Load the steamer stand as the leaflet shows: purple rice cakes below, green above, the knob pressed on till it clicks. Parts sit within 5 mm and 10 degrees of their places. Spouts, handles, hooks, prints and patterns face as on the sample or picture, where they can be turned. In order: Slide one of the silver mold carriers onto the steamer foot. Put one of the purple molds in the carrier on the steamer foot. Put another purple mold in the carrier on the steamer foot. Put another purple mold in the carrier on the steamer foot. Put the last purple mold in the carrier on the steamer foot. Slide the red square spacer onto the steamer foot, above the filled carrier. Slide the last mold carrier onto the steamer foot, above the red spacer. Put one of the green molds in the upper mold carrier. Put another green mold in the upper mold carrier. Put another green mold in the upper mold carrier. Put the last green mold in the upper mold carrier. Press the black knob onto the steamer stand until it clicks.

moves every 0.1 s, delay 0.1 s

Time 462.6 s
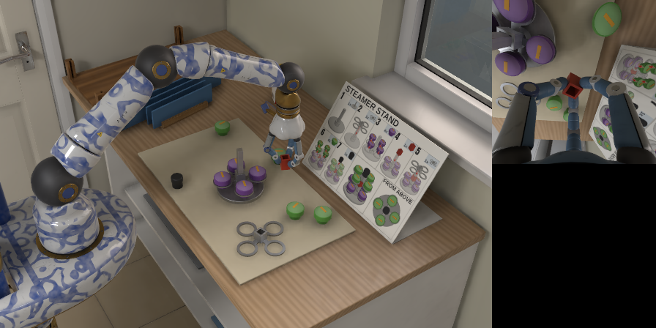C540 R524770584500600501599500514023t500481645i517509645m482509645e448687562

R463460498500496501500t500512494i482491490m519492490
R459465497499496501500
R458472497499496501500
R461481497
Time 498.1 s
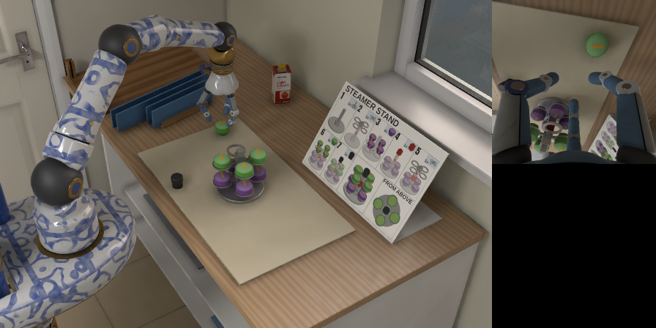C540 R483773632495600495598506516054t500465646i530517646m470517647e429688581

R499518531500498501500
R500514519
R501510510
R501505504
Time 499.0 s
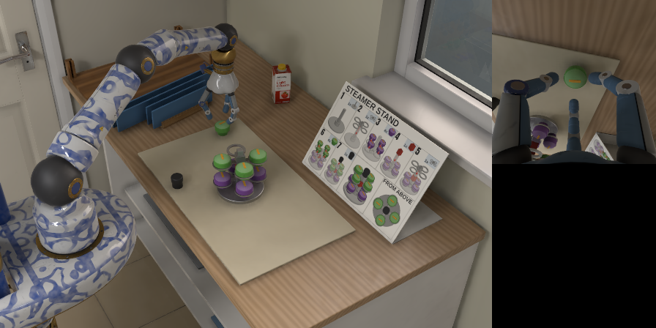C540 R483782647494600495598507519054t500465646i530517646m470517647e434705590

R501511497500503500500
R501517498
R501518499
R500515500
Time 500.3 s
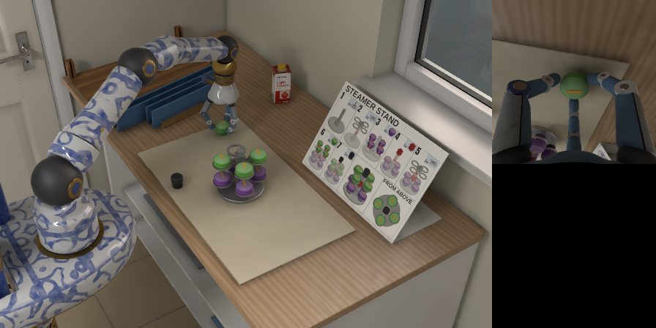C540 R483791646494600495598507517046t500468646i527515646m474515647e435707590

Rt500501500i498499499m503499499
R500499500t500505499i492496498m508496497
R500492499t500509497i486492495m514492494
R501483496t500512496i484491493m516491493
R503472488500497500500
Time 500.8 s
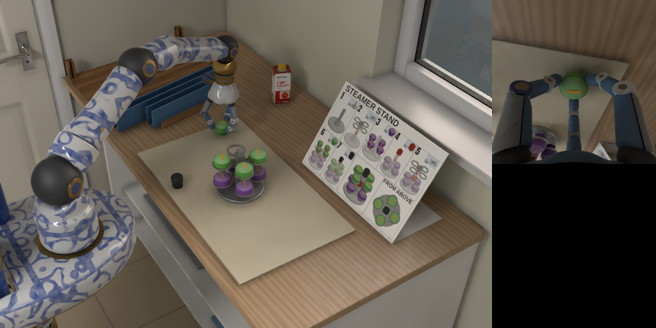C540 R483789646494600495598507517041t500471646i525514646m476513646e434705590

R505465478500492500500t500511496e494472487
R506463468500483500500i486492494e492464481
R507467461500474500500e494462476
R509472456500469500500e496463472
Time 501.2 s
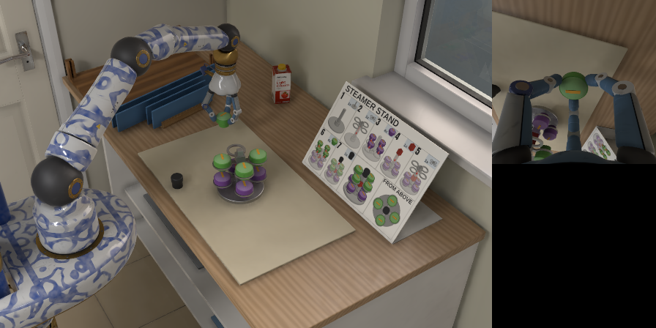C540 R485775636495600495594507533040t500471646i524514646m476513646e432691582

R510476453500466500500
R510479452499466500500
R510482451499466500500
R510486451499467500500
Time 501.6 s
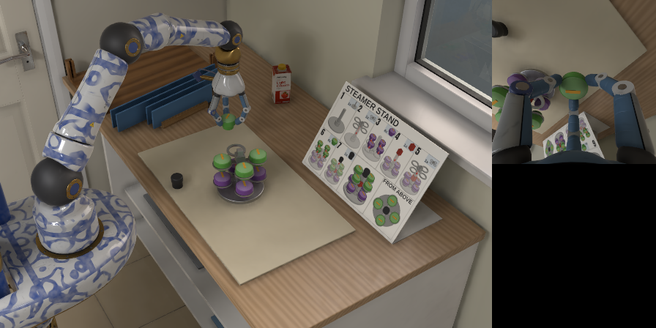C540 R489767619498600494572506569040t500471646i524514646m476513646e431681572

R510489453499470501500
R509494459498476501500
R507498467498483500500
R504502479499491500500
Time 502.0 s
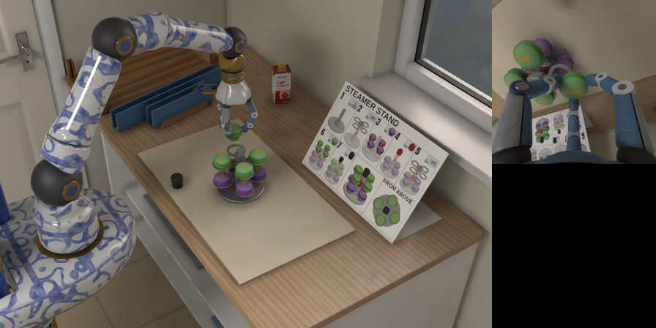C540 R493762600500600493537506592040t500471646i524514646m476513646e430672560

R502504489
R501504496
R500502499499500500500
hold
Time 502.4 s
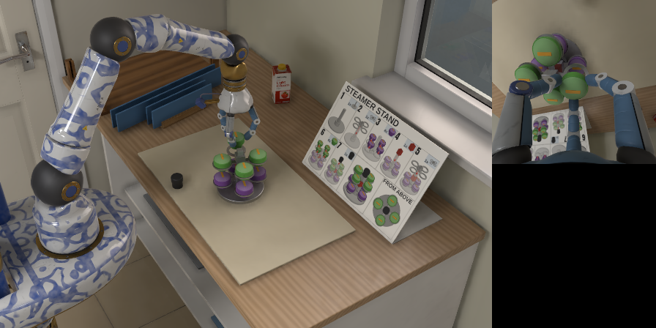C540 R494763594501600492530507595040t500471646i524514646m476513646e430671557

R500499500
hold
hold
R500503501501500499500
R500506501
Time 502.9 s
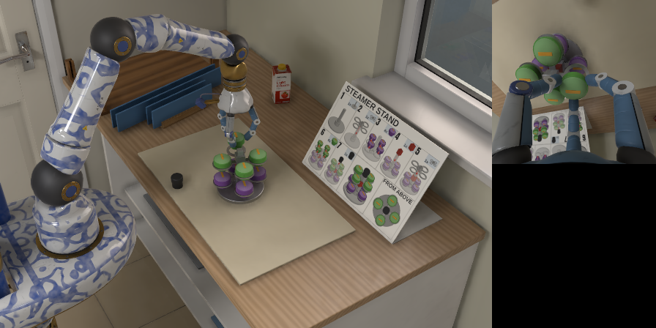C540 R494763594501600492530508595040t500471646i524514646m476513646e430671557

R499509501501499498500
R499511501
R500511501
R500511500
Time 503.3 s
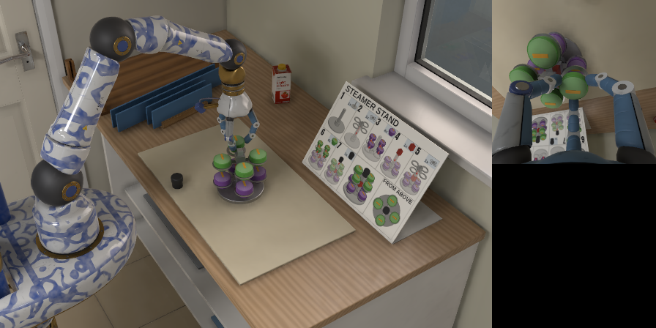C540 R494767595503600493529506596040t500471646i524514646m476513646e430671558

R500508500
R500505500
hold
hold
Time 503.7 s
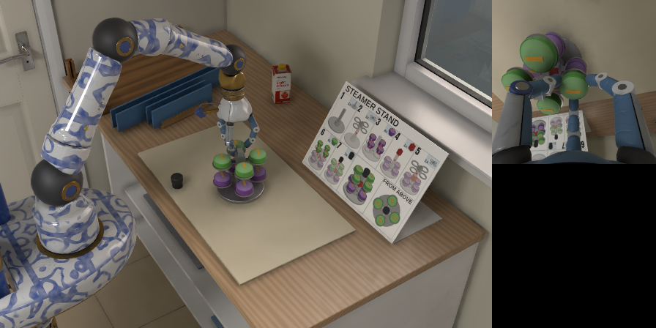C540 R494771595503600493529506596040t500471646i524514646m476513646e431672559

hold
R500500500t500506498i493495497m507496497
R500501500t500501500i499500500m501500500
Rt500499500i501500500m499500500
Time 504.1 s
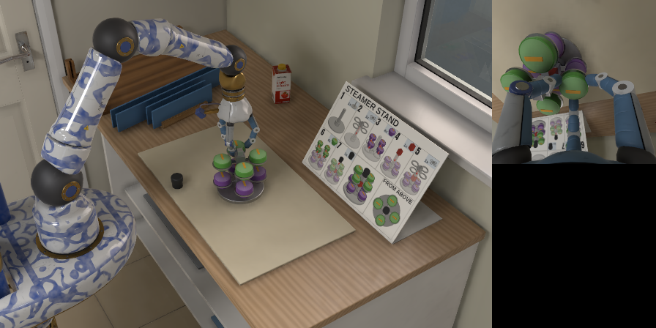C540 R494771595503600493529506596041t500471646i525514646m476513646e431672559

Rt500498500i501501500m499501500
Rt500498500i502501500m499501500
R500499500t500497500i502501500m498501500
R499492499t500496500i502501500m498501500
R495484498t500498500
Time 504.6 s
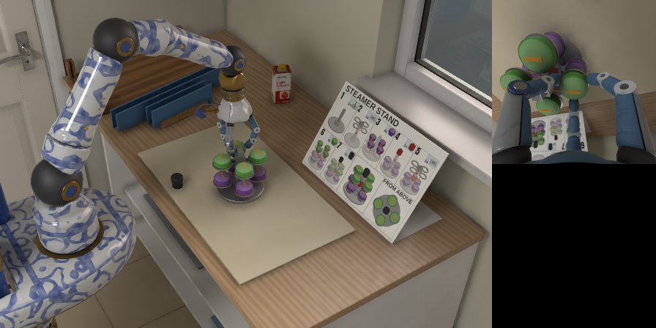C540 R494771595503600493529506596047t500467646i527516646m474515646e430672558

R482479496
R469480493501500501500i501501500m498501500
R458489490502500501500i502501500m498502500
R453501489502499502500m498502500
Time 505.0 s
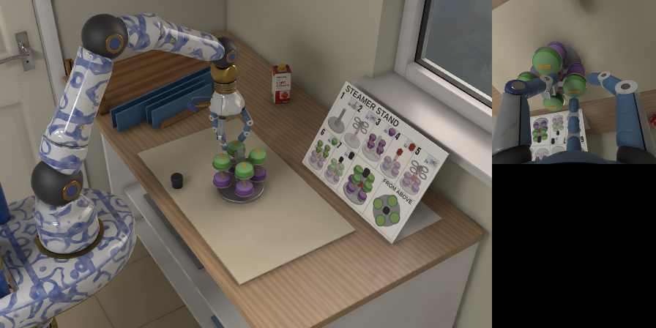C540 R485763593503600494529505596050t500466646i529516646m472516646e421665552

R453513489502499502500t500499500
R455521489502499502500
R459527490502500502500
R462529492502500502500
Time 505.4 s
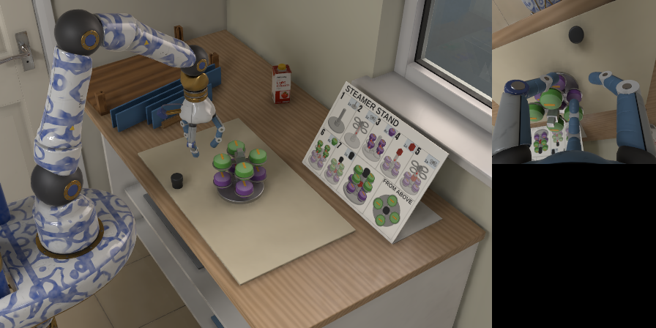C540 R468768589502600497528502596053t500465646i530517646m470517646e415661546

R471528494502500501500
R479524495502499501500
R487518497
R494512498
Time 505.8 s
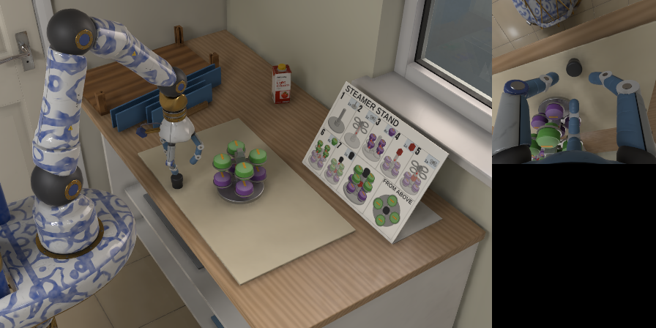C540 R454780586500600500527500596054t500465646i530517646m470518646e413660545

hold
hold
hold
R500500500
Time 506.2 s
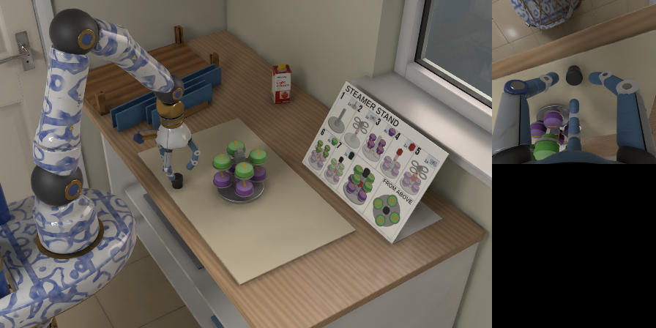C540 R453782586500600500527500596054t500465646i530517646m470518646e413660546

R500501500t500502500i498499500m502498500
R500506501499500500500t500504500i496498500m504498500
R500511501m503498500
R500516501t500501500
R500517500t500506499i493496498m508495498
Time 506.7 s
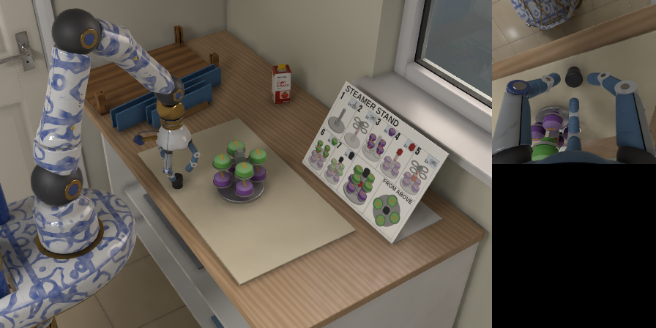C540 R453785586500600499527501596046t500468646i527515646m473516646e415662549

R500513500t500501500i498499500m502499500
R500509500t500505499i493496498m507496498
Rt500498501i503502501m497502501
Rm496502501
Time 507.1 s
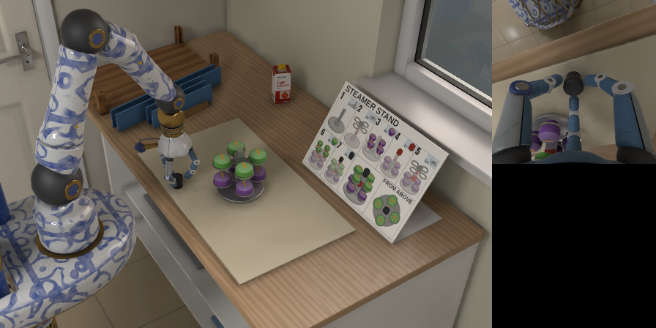C540 R453791586500600500527501596036t500472646i522512645m478513645e417663552

hold
hold
Rt500503500i498499500m502499500
Rt500505500i496498500m504498500
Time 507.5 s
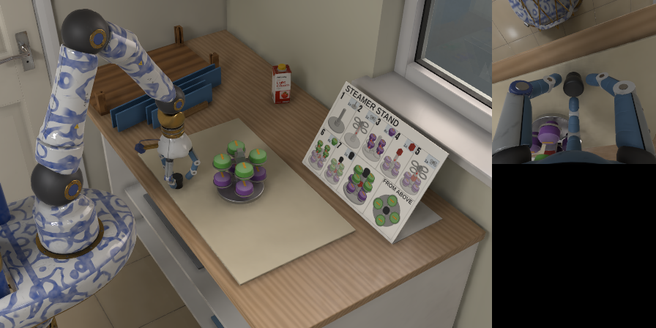C540 R453791586500600500527500596043t500470647i526515646m474515647e417663551

Rt500505500
Rt500505500i496498500m504498500
Rt500505500i496498500m504498500
Rt500505500i496498500m504497500
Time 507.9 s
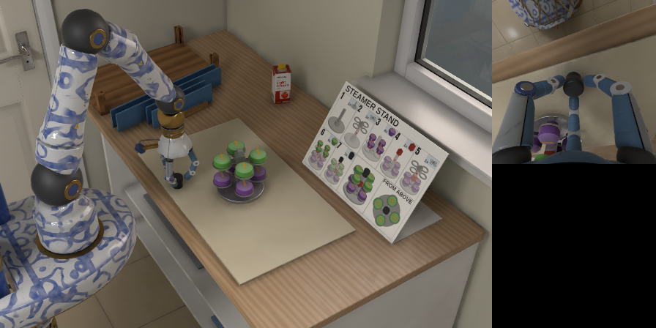C540 R453791586500600500527500596032t500477647i521512646m479512647e417663551

Rt500505500i496498500m504497500
Rt500500499i501500500m504497500
Rt500509496i489493495m511494495
Rt500518491i478486487m522488487
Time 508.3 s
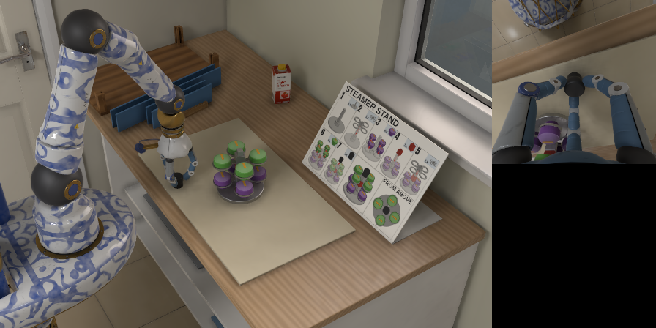C540 R453790586500600500527500596028t500478647i520512647m482511647e417663551

R500499500t500520491i476486486m522487486
R500493499t500518492i478488488m520488488
R501484499t500517492
R505471499
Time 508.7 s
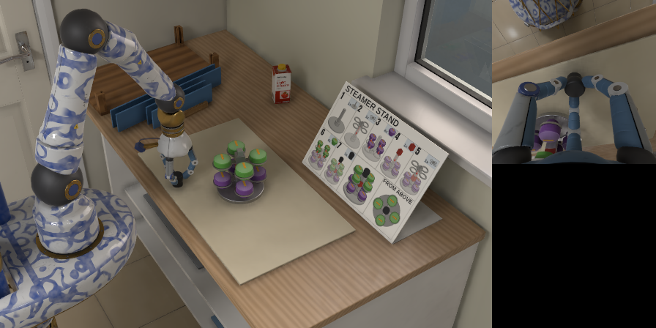C540 R453789586500600500527501596026t500480646i519511646m483510646e417663551

R510460500
R518456499t500518491i477486486m521488487
R526456498t500520490i474485484m524486485
R533461497t500522488i472483481m526485482
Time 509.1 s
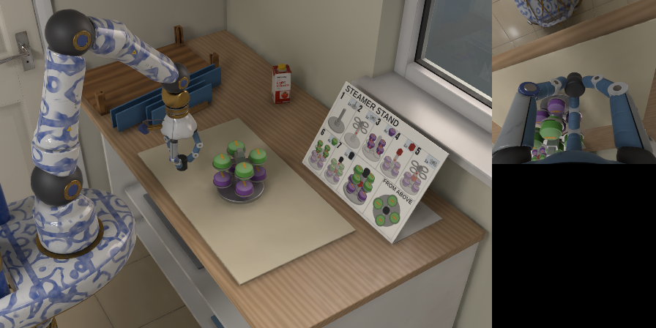C540 R460770585500600500527500596026t500480646i519511646m483510646e411659542

R537465497t500523487i471483480m527484481
R541469497
R544473496
R545478496
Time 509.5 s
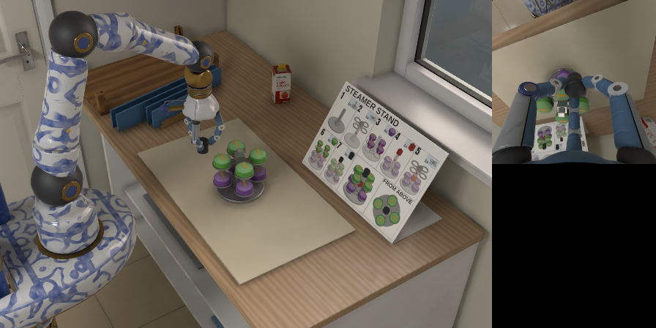C540 R477757584499600500527500596025t500480646i519511646m483510646e416660542

R545483496e521510515
R539490497e520511515
R532495498e518510511
R521501498t500520490i473484483m525485484e514508506
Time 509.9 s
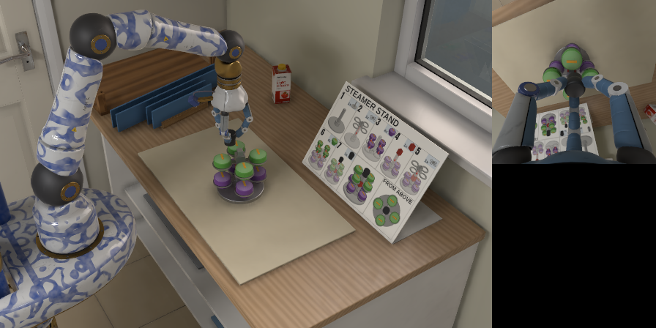C540 R492752583499600500527501596025t500480646i519511646m483510646e422663547

R511504499t500516493i479487488m519488489
hold
R501501500m519488488
hold
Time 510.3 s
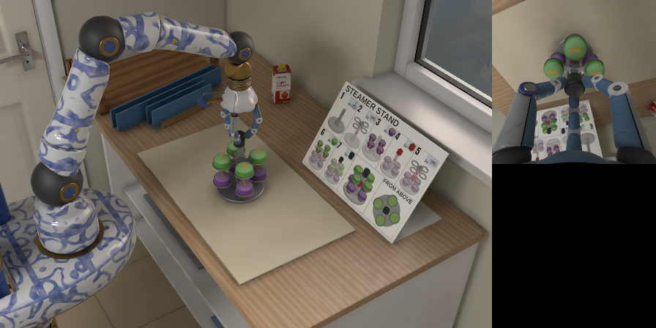C540 R496753583499600500527500596026t500480646i519511646m483510646e426666549

hold
R500503500500501500500
R500507499
R500509499
R500509500
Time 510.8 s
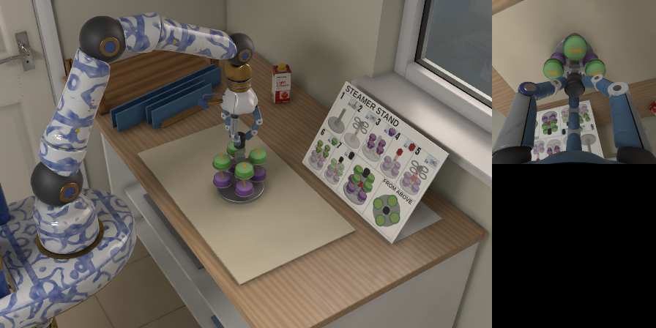C540 R496755582499600500528501596026t500480646i519511646m483510646e427666549

R500508500
R500508500
R500507500
R500508500
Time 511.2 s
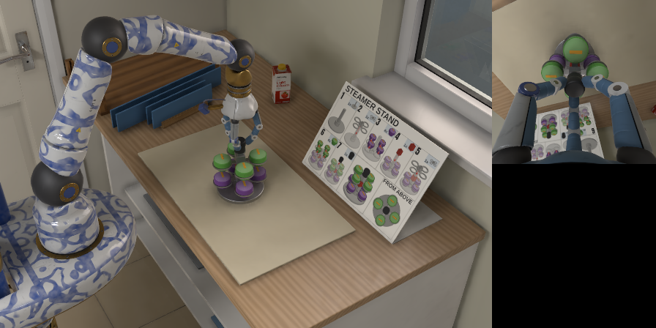C540 R496759582499600500528500596026t500480646i519511646m483510646e428667550

R500508500
R500508500
R500508500t501518491i477486486m521488487
R500511500t501520490i475485484m524487485
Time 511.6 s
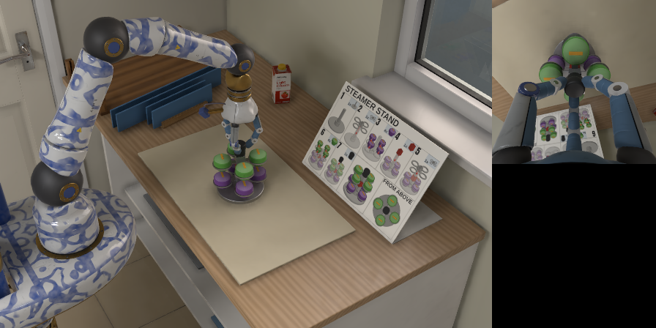C540 R496761582500600500528500596026t500480646i519511646m483510646e428667550

R500513500500500500500t500523488i473484483m526485483
R500515500t500523487i472483481m528484481
R500516500
R500517500i472483482
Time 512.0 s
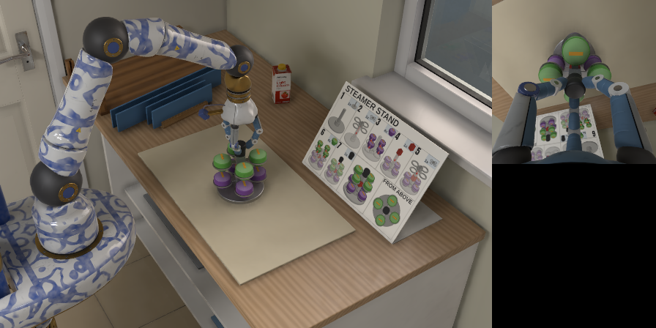C540 R496762582501600500528499596025t500481645i519512645m483511645e429667550

hold
hold
R500514501
R500511501
R500508500
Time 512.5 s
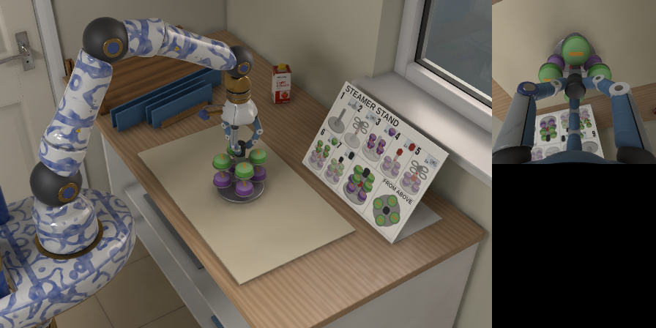C540 R496762582500600501528499596025t500481645i519512644m483511645e429667550

R500504500
R500501500
R499499500
R499498500
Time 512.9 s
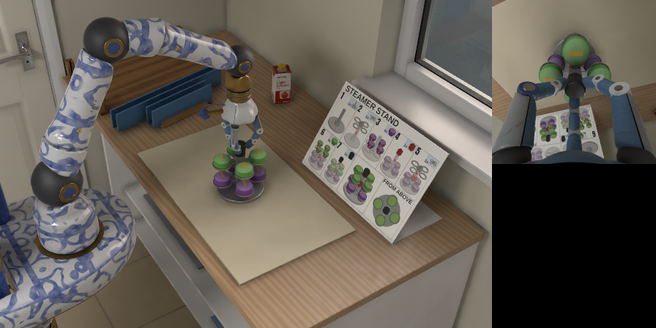C540 R496761582500600500528500596025t500481645i519512645m483511645e428667550

R499497500t500520490i474484485m525485484
Rt500522489i473483483m526484483
Rt500523488i472483482m528484481
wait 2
Rt500512495i485491493m515491493
Rt500499500i499500500m500499500
Ri501500500m499500500
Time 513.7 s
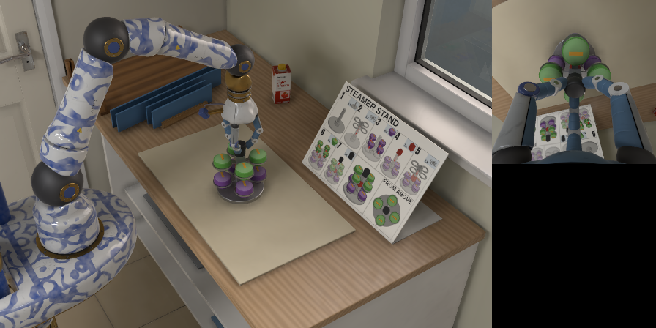C540 R496761582500600500528500596026t500480646i519512646m482511646e428667550

Rt500499499i501500499m499501499
Rt500499499i501501499m499501499
Rt500498500i502501500
Rt500491501i507504501m493504500
Rt500491501i507503501m493504501
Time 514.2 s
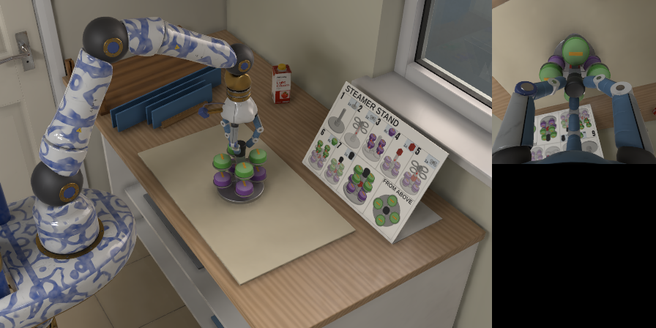C540 R496761582500600500528500596032t500478645i521513645m479512646e428667550

Rt500493501
hold
R501496500
R501490499t500499500
